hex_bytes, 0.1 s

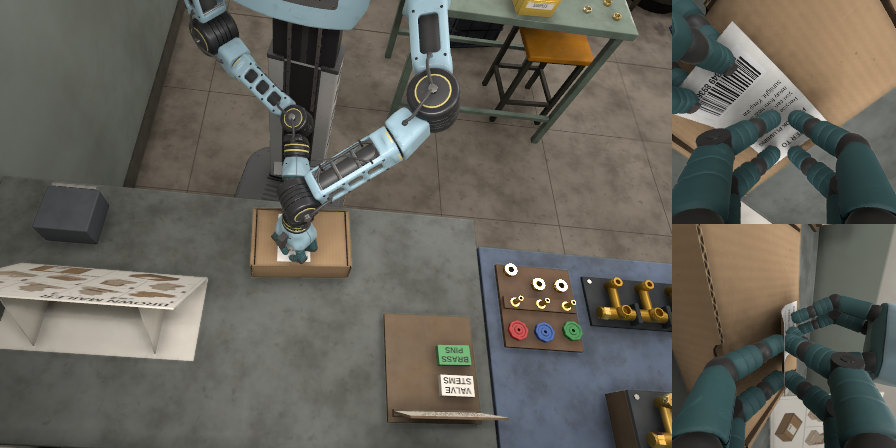R 15 959 505, 2 43 -90, 1 -90 -43, 0, tips 19 -6 130, 19 6 131, -19 6 130, -19 -6 130. L 18 969 424, 1 100 -1, 75 -1 -66, 5, tips 19 11 131, 19 -10 131, -19 -11 131, -19 11 131. Base. Camera 1062, 10 89 45, 99 -12 0

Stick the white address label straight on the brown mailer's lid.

803809802843801802FFF8008008008008008008008008008008008008017FC818800800800F2B800800800800800800800800800800800800800800800
